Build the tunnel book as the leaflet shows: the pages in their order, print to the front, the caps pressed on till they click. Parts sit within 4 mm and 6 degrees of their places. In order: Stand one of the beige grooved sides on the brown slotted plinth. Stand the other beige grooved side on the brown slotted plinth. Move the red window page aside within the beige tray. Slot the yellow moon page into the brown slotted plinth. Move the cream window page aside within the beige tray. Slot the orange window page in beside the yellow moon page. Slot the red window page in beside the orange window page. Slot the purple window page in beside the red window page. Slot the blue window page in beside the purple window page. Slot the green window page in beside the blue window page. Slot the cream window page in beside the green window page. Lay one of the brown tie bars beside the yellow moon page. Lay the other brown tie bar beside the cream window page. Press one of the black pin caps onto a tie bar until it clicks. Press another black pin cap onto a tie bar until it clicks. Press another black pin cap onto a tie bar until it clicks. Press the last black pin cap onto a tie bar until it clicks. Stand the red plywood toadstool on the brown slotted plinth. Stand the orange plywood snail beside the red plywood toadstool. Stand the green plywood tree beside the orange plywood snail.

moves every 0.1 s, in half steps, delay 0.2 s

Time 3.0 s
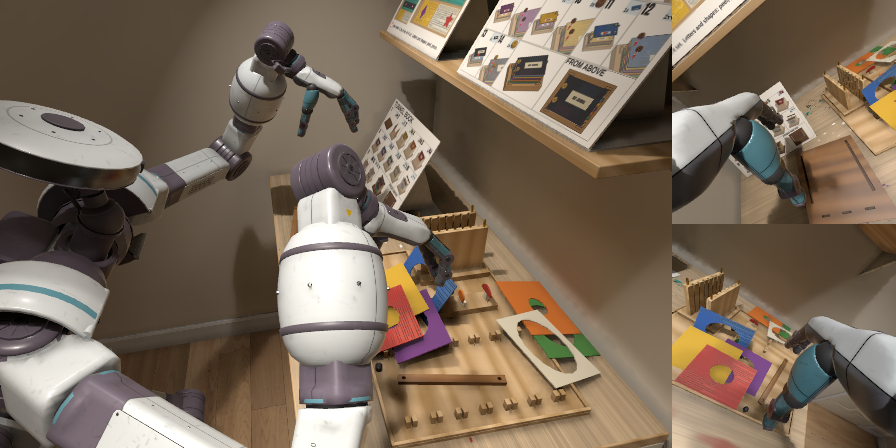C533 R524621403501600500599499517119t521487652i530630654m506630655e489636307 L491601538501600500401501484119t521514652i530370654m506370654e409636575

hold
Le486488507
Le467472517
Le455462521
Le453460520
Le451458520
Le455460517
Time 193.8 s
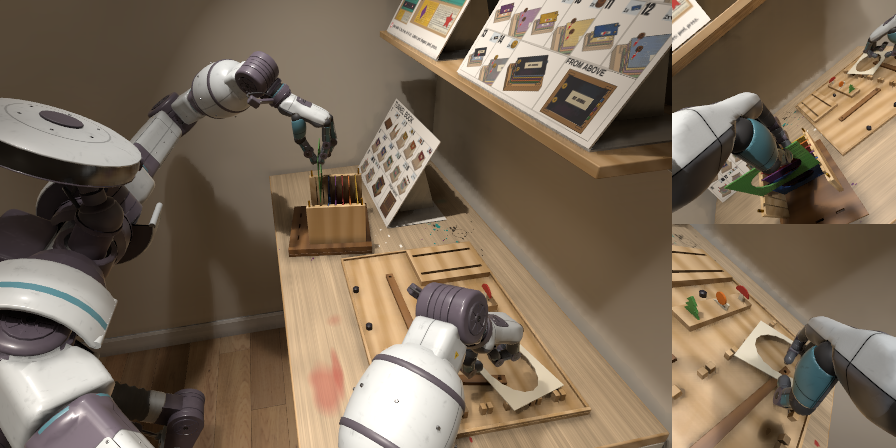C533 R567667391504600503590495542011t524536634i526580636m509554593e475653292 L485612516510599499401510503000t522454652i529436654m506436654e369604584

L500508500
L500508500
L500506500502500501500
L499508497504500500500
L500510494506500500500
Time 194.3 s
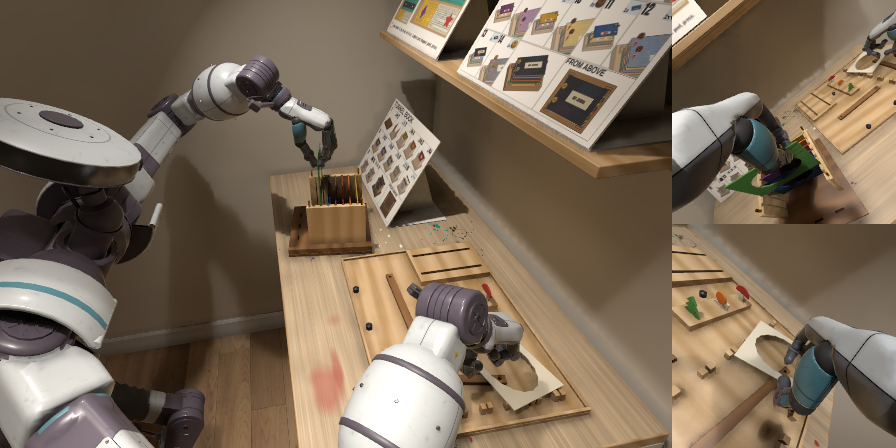C533 R567667391504600503590495542011t524536634i526580636m509554593e475653292 L485614516510600500401510503000t522454652i529436654m506436654e369604584

L500510494504500500500
L500510496503500499500
L498510499
L500510500
hold
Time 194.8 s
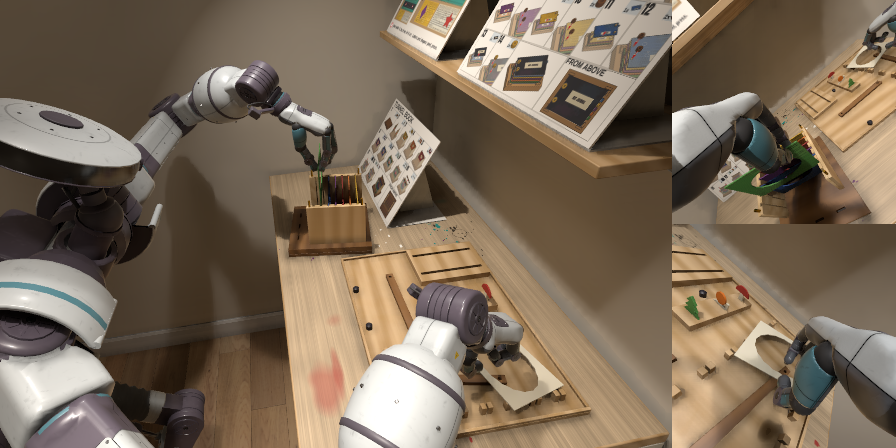C533 R567667391504600503590495542011t524536634i526580636m509554593e475653292 L485617515511599503401510503000t522454652i529436654m506436654e369605584

hold
hold
L500514500
L500528500502500501500
L500538500
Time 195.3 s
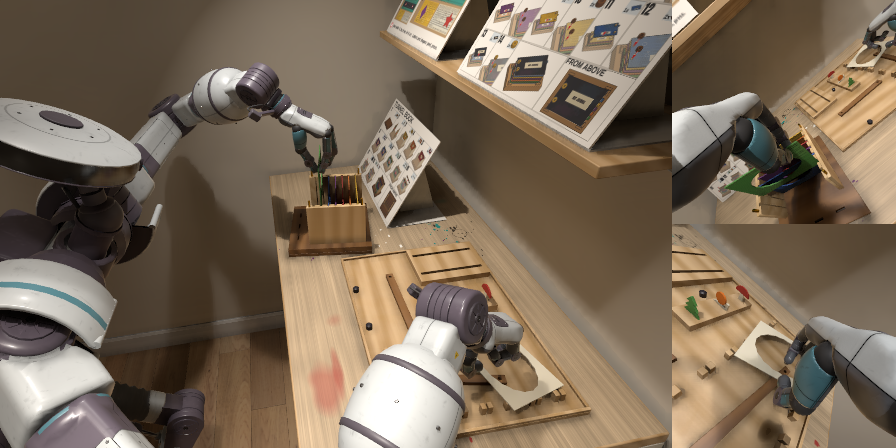C533 R567667391504600503590495542011t524536634i526580636m509554593e475653292 L485619515510599503401510503000t522454652i529436654m506436654e369605584

L500542500
L498550499
L497554501
L499546502
L500536500
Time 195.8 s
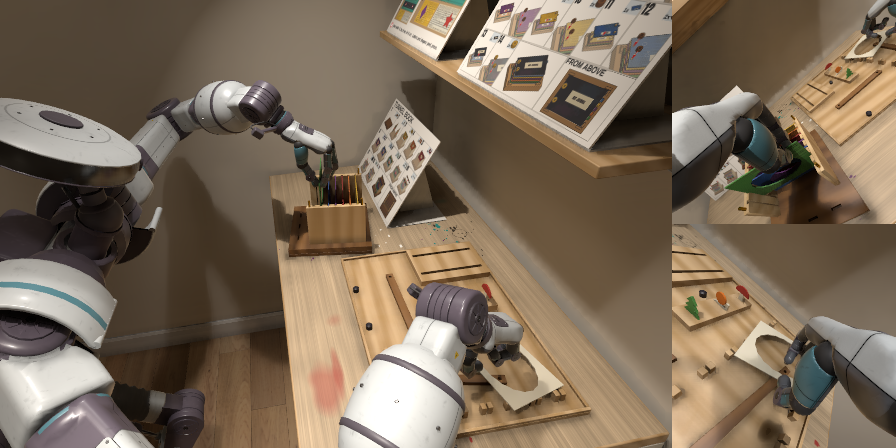C533 R567667391504600503590495542011t524536634i526580636m509554593e475653292 L485631515510599504401510503000t522454652i529436654m506436654e366608584

L500528500
L498520499t501490497i500505498m500503498
L498512499t500497499i500502499m500501499
Lt500501500i500499500m500499500
hold
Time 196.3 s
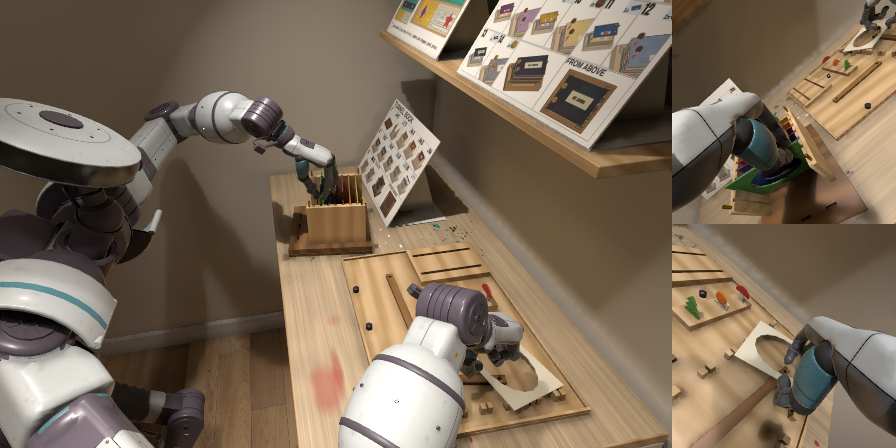C533 R567667391504600503590495542011t524536634i526580636m509554593e475653292 L485638515510599504401510503000t522454652i529435654m506435654e364610584

Lt500501500
Lt500501500i500499500m500499500
Lt500503500i500498500m500497500
Li500497500
Lt500501500i500498500
Li500497500m500497500
Li500497500m500496500
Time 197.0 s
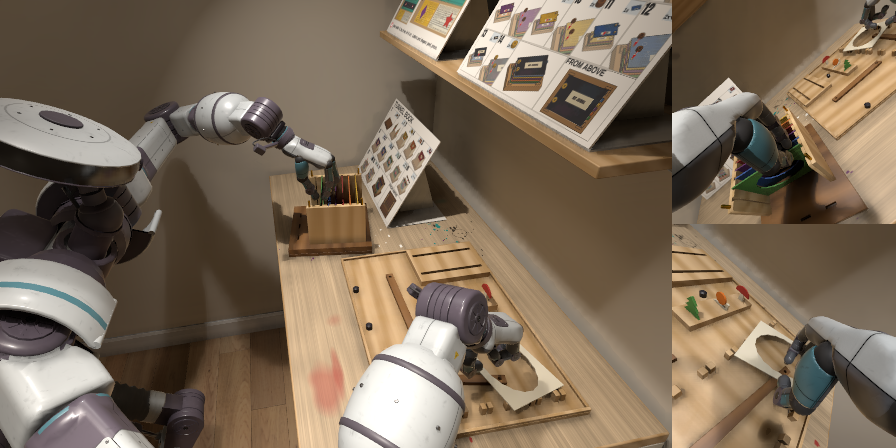C533 R567667391504600503590495542011t524536634i526580636m509554593e475653292 L485638515510599504401510503005t521458653i529431654m506432654e364610584

Lt500499500
hold
Li500499500m500499500
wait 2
R500504500
R498510499
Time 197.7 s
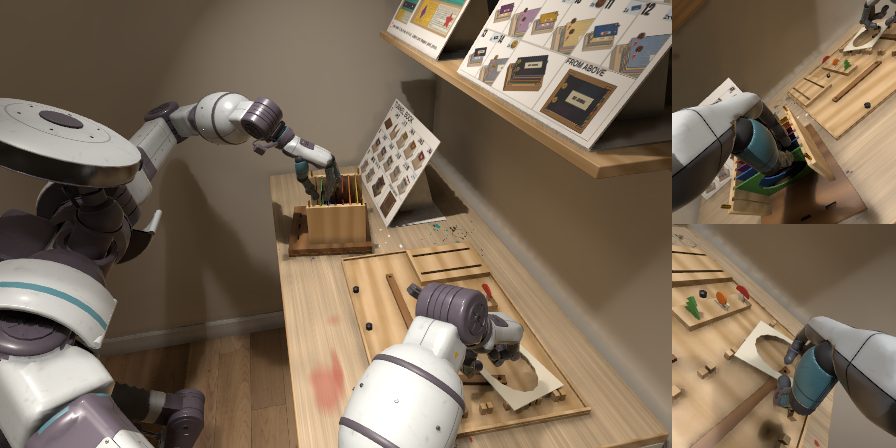C533 R567667391504600503590495542011t524536634i526580636m509554593e475653292 L485638515510599504401510503008t522457653i529428654m506427654e364610584

R497512501
R497512501500502500500
R497512501
R499512502
R500510500
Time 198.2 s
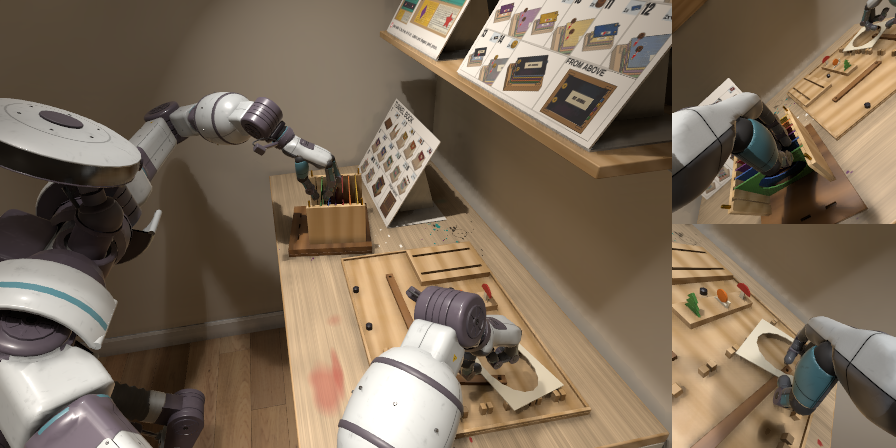C533 R566669391504600502591495542011t524536634i526580636m509554593e474654292 L485638515510599504401510503009t522457653i529428654m506427654e364610584

R500510500
R500512500
R502512501
R502510501
R500506500
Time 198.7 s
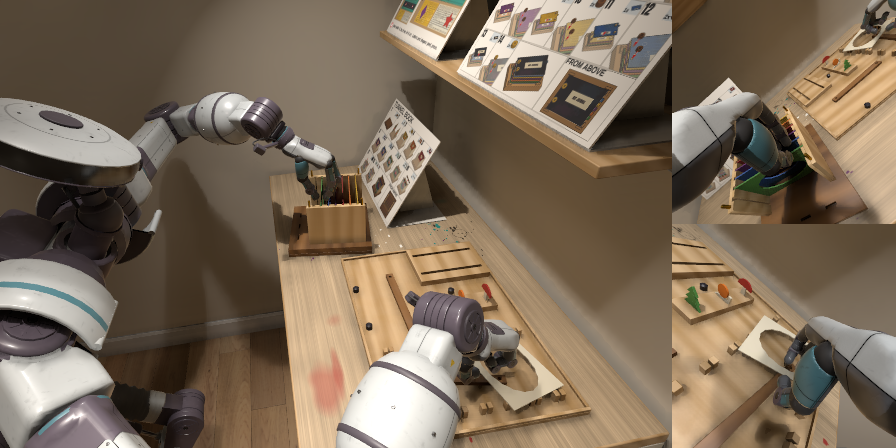C533 R566673391504600502591495542011t524536634i526580636m509554593e473655292 L485638515510599504401510503009t522457653i529428654m506427654e364610584

hold
hold
Ri500498500
Rt500504500i500495500
Ri500495500
Ri501495500
